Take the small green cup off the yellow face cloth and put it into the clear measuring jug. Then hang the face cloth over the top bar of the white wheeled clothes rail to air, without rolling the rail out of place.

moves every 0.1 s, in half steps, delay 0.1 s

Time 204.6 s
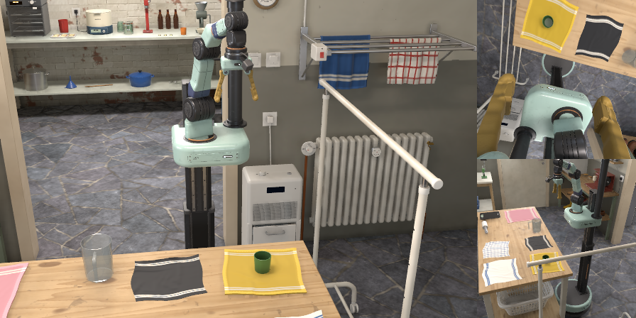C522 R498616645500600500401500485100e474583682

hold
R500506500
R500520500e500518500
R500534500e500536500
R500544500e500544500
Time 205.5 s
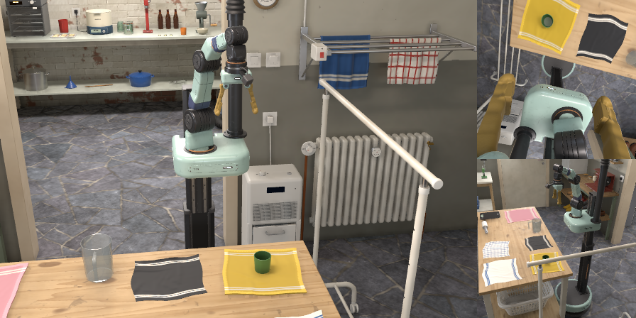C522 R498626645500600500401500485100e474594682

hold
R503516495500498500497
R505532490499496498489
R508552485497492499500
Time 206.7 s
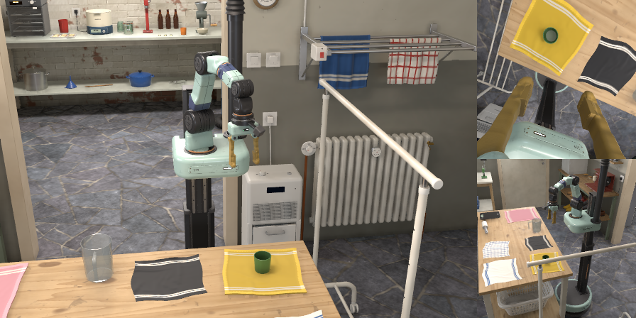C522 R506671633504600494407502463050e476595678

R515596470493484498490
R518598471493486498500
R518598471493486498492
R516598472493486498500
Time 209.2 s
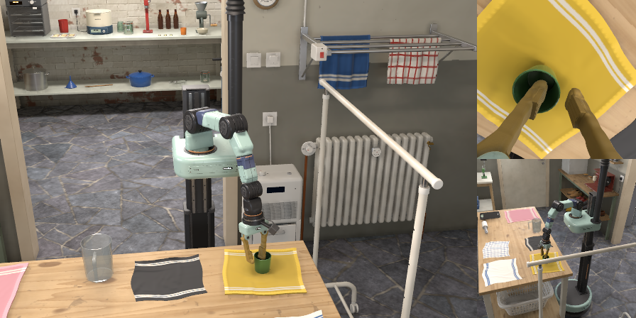C522 R514740619507599489416500446026e496638648

hold
hold
R500500500500498500474
hold
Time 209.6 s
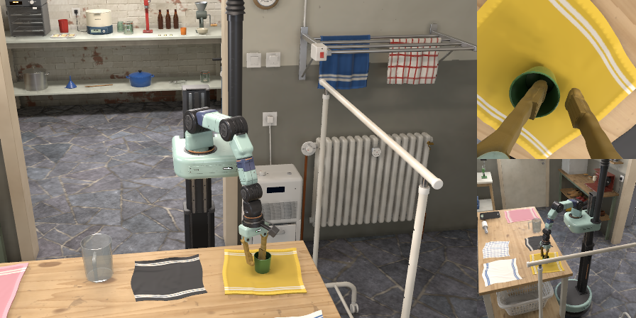C522 R514741619508599488416500446026e496639648

R500500500500500500500
hold
hold
hold
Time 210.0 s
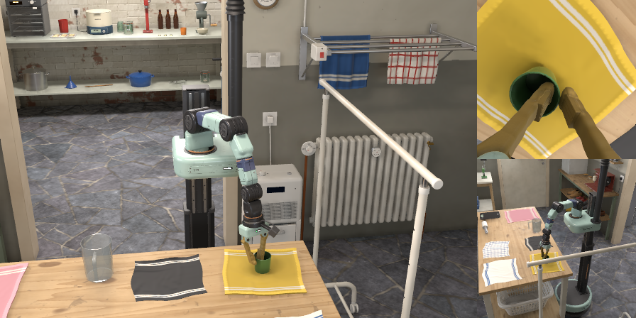C522 R514741619508599489416500446004e496639648

hold
hold
R500484500
R500464500
R499444498
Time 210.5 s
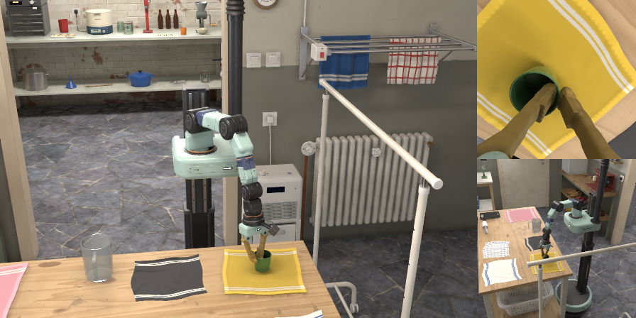C522 R514736619508599488416500446004e495635648

R494430496500502500500
R474428483500510500500
R450436470500518500500
R430452460500526500500
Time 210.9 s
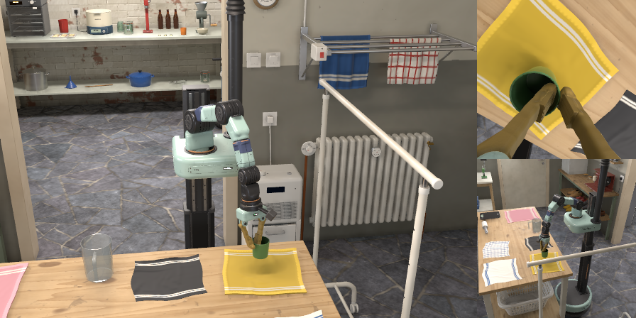C522 R507721615507599487411501454004e490624650

R414466455501532502500
R404478458501534502500
R400484463501534502500
R396486471499534503500
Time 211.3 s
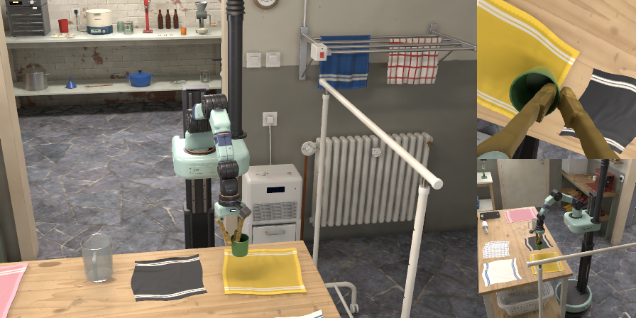C522 R490717607505599487404501473004e479620647

R393486476499536503500
R393486482499536503500
R391486489501534502500
R389486496501534502500
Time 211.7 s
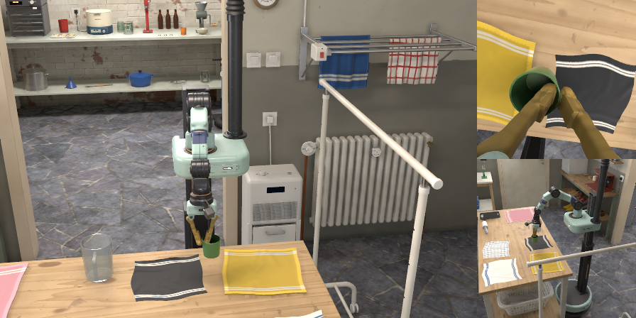C522 R468714603501599486400501498004e467619646

R391486502501534502500
R392486510501534504500
R392484516501534504500
R394486524499536503500
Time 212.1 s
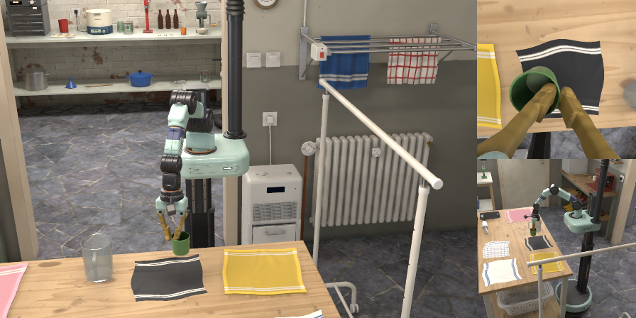C522 R445711605498599487403501523004e455617649

R396486530501536502500
R398486535501534502500
R402486541501532502500
R413488543501530502500
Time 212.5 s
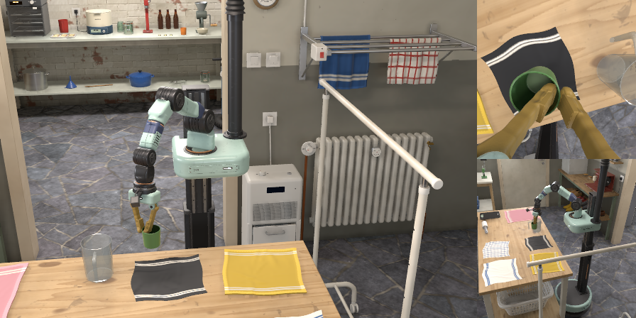C522 R421707613495599487413501548004e445616654

R429490540501526504500
R447492532501520504500
R463494523501514502500
R480498511
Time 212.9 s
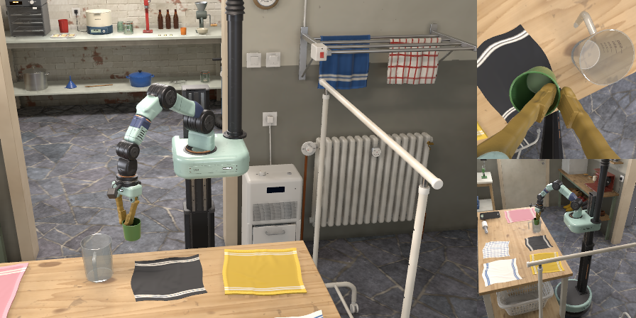C522 R411706619492599488420500559004e440615657

hold
hold
hold
R483500499500504500500
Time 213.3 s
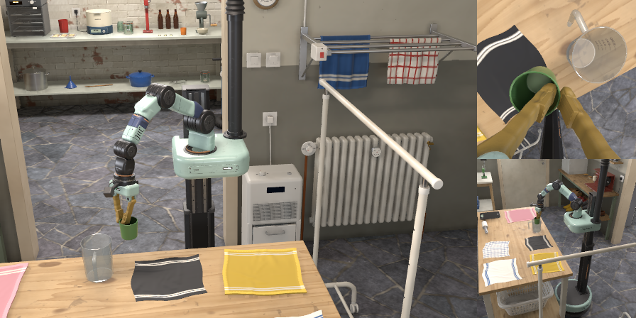C522 R411706619491599489420500560004e440615658

R463502497500508500500
R442504498498512501500
R429506500497516503500
R419506503497518505500
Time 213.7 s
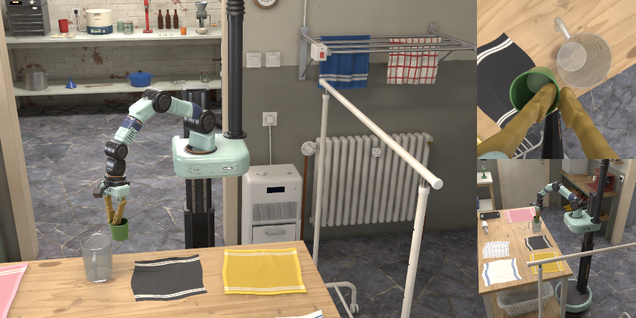C522 R398707619490599488426501567004e434621658

R422510505497518505500
R438526503499514503500
R458542501499508503500
R480554496
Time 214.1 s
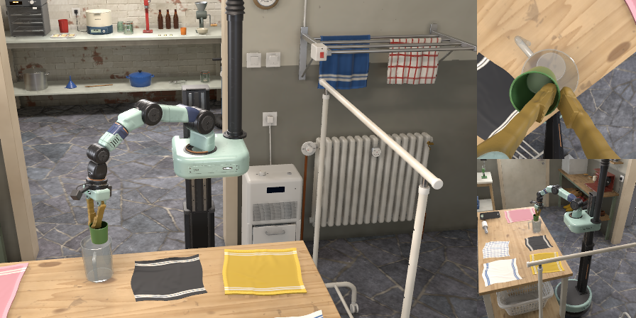C522 R387712619488599488432500573004e428632658

R496558493
R504558492501498502500
R504554492
R503548495500498500500
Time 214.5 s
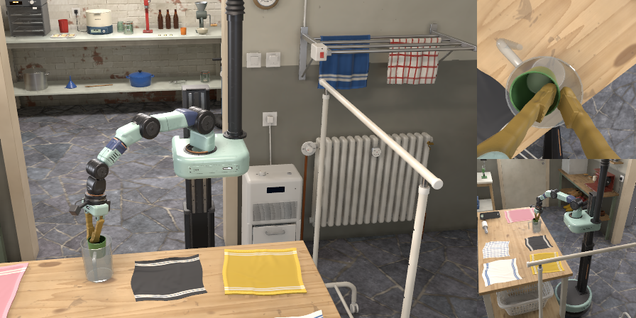C522 R386724618487599489431499573004e427642656

R501542497
R500534500
R500524500498500501510
R500512500498500501508
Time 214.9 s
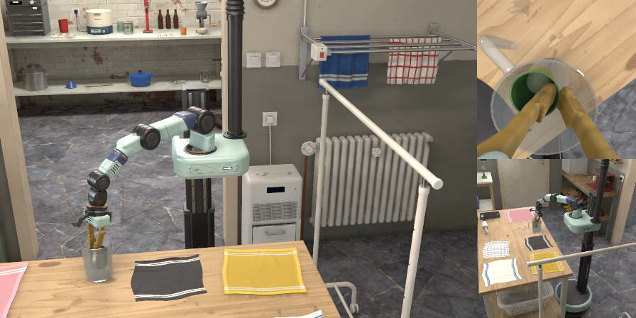C522 R387732618487598488431500572004e426649656

hold
R500500500
hold
hold
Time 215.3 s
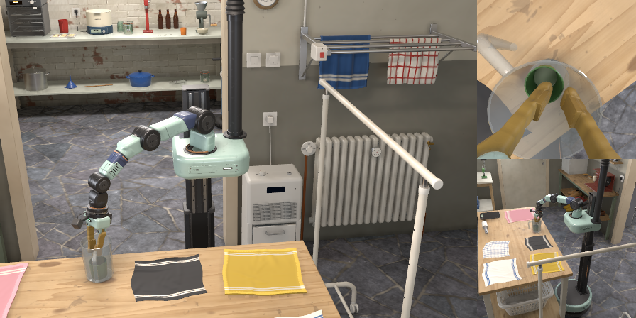C522 R387732618487598488431500572014e426650656

hold
hold
R501484502
R503464501
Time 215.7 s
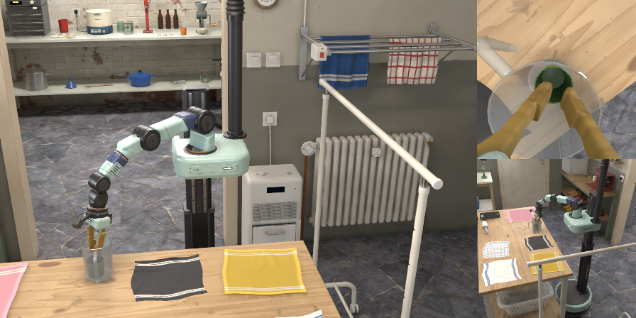C522 R387731618487598488431500572014e426648656

R503444503
R508430504
R517424501502498499500
R531430492501494497506
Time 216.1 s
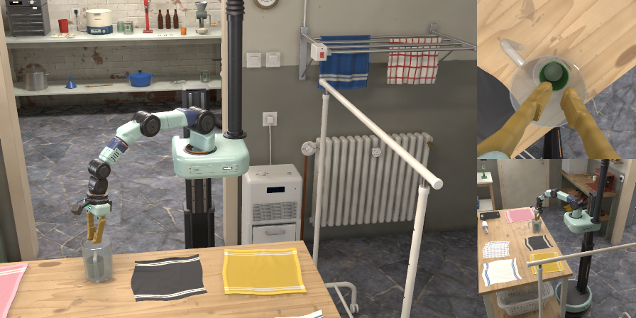C522 R389715618487598488430500572014e428634656

R556456473501488497500
R581486459503482495511
R594506453503480495500
R599514455503480495516
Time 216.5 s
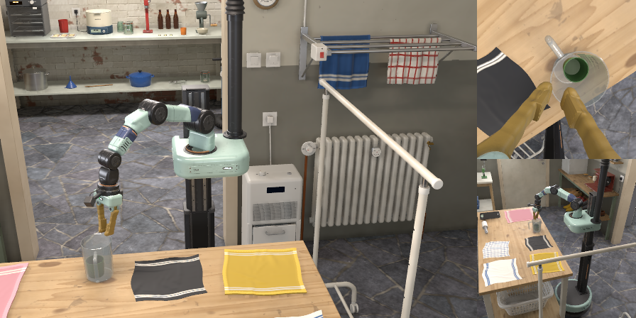C522 R404712611490599488423500564025e436627653

R603518462503478495500
R605518468503478495505
R607518473503478495500
R609518479503476497503
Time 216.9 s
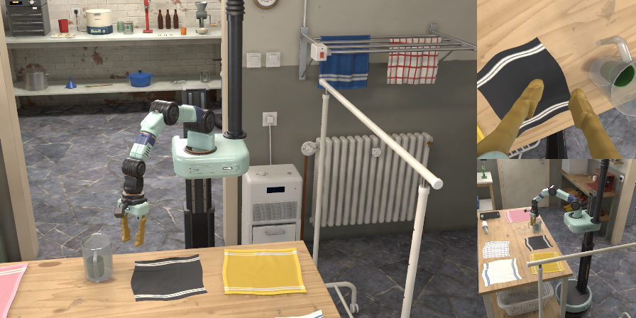C522 R426715604494599489414501551035e446626647

R609520487505476496500
R609520494504478494500
R608522501504478494500
R607524507503476497504
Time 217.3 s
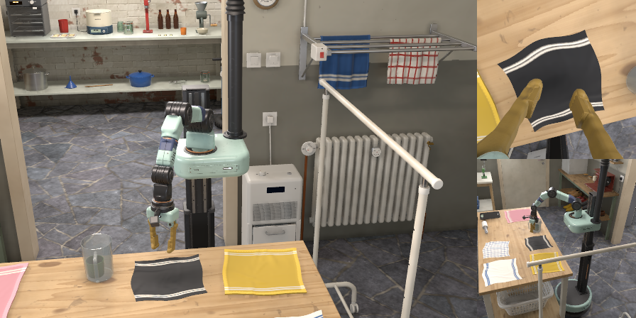C522 R452720603498600492406501534041e457626644

R608526515503474497500
R605526520505476496500
R604526527505476496500
R602528536506474498500
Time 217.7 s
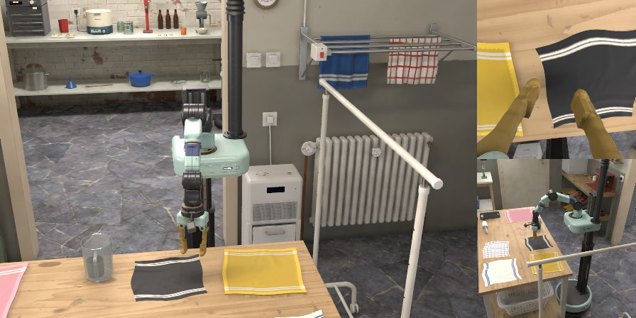C522 R474725608499600495401500517042e469627642

R600528543506474498500
R595530547506476498500
R583538549506478498500
R567548545504480499500
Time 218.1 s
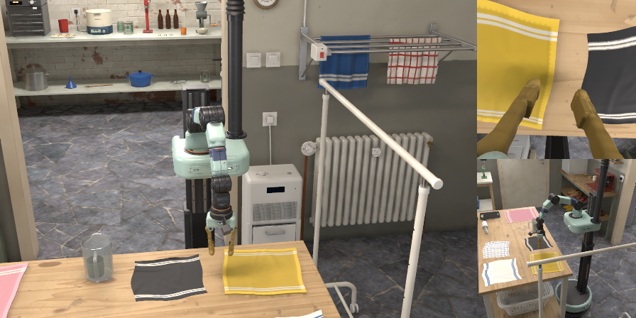C522 R491731616499600499400499502042e482630644

R543558530504486499500
R521564514
R506556506501498497500
R501542502
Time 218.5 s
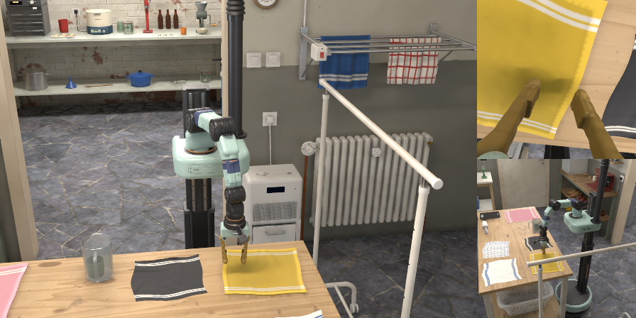C522 R497744621499600500400499495042e488640643

R500522500
hold
hold
R500500500
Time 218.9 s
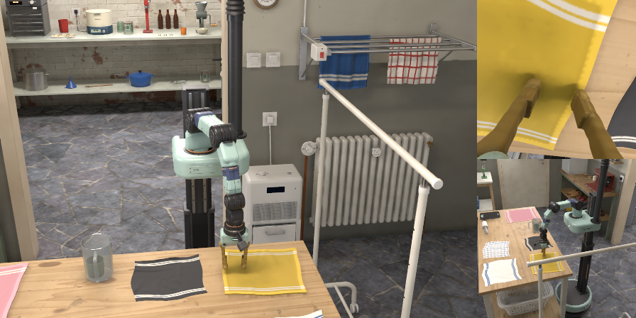C522 R497746621500600500400500495042e488643643

R500508500
R498516501
R498518501
R500514500
R500510500
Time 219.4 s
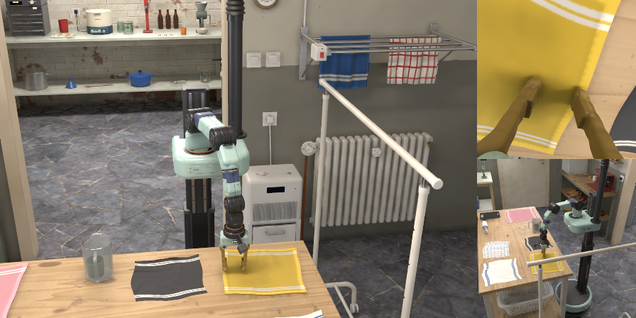C522 R497750621500600500400500495042e488646643

R500508500
hold
hold
hold
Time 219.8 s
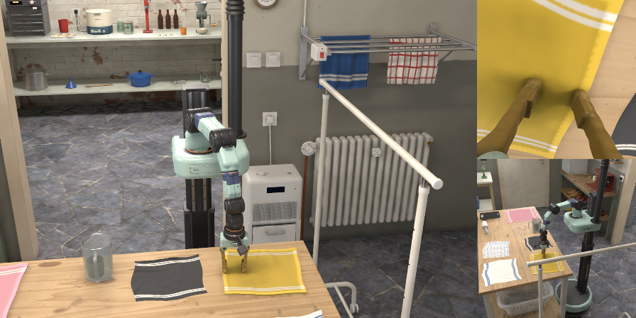C522 R497750621500600500400500495042e488646643

R500504500500500500490
R500504500500500500490
R500504500500500500490
hold
R500504500500500500490
R500504500500500500490
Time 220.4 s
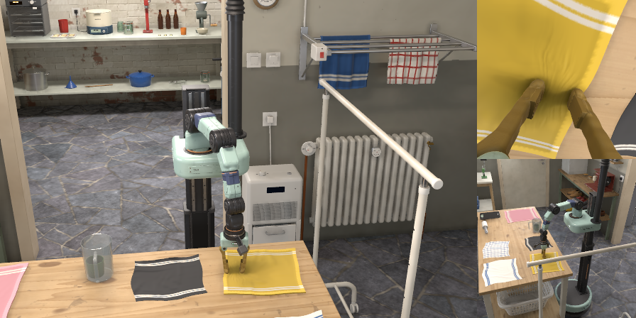C522 R497750621500600500400500495029e488646643

R500504500500500500490
R500504500500500500490
R500504500502500499491
R500502500502500499494
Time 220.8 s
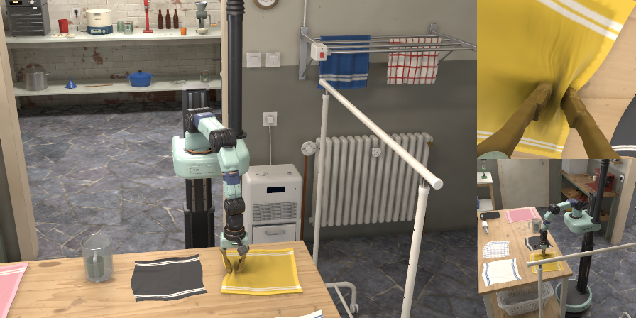C522 R497751621500600500400500495009e488647643

R498502501500500500495
R498504501
R500504500
hold
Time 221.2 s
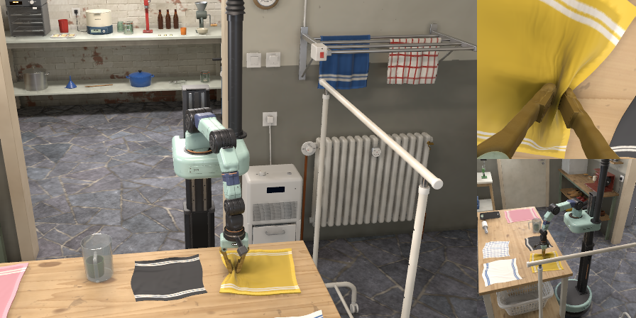C522 R497751621500600500400500495004e488647643

hold
R500504500
hold
hold
R500506500
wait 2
R500504500
R500496500e500494500
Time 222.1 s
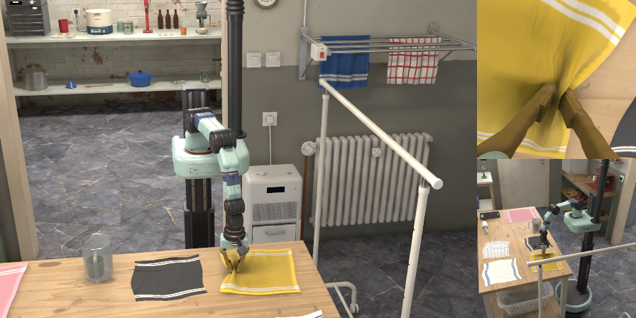C522 R497751621500600500400500495004e488647643

R500480500e500478500
R500462500e500462500
R498448501e500450500
R498454501e500454500
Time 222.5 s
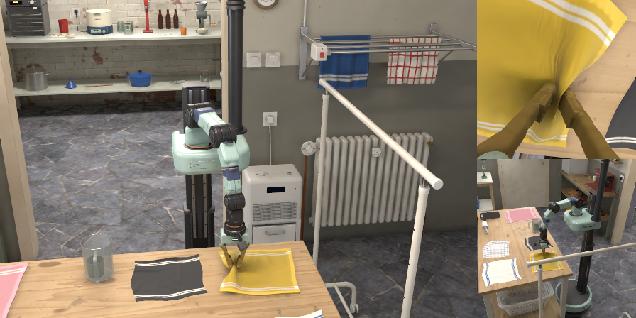C522 R497744621500600500400500495004e488640643

R498456501e500456500
R500458500e500458500
R500462500e500460500
R500474500e502472499
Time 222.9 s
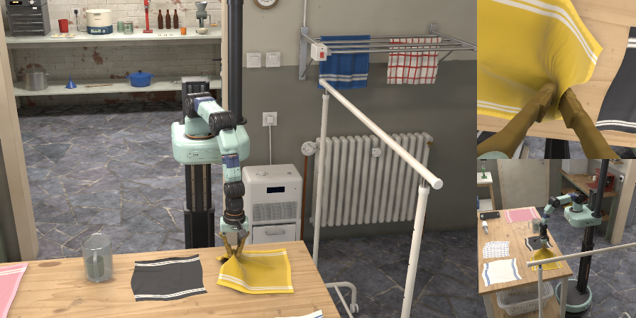C522 R497735621500600500400500495004e488631643

R500488500
hold
hold
hold
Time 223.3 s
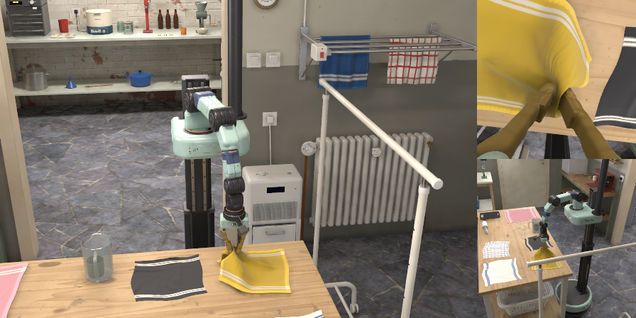C522 R497733621500600500400500495004e488629643

hold
R503482501
R505462503497500499500
R509440503495500497500
R515422506493500498500
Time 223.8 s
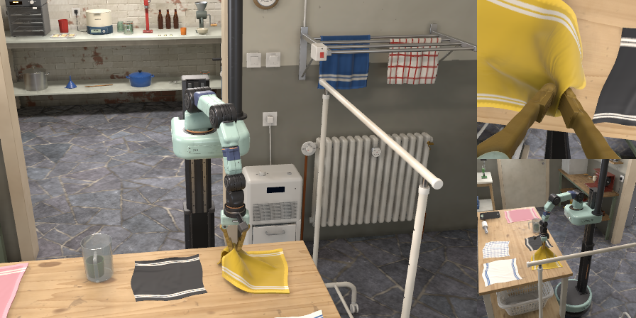C522 R498728621501600498400501495004e488621643

R517406507492500496500
R517396507494500496500
R520392508494502496500
R523392507492502494500
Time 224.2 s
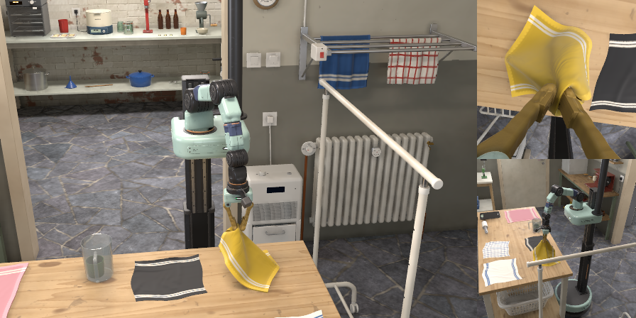C522 R502704622504600492400504496004e488602651

R530394507489502493500
R536396507489500491500
R546400506487500487500
R554402505484502484500
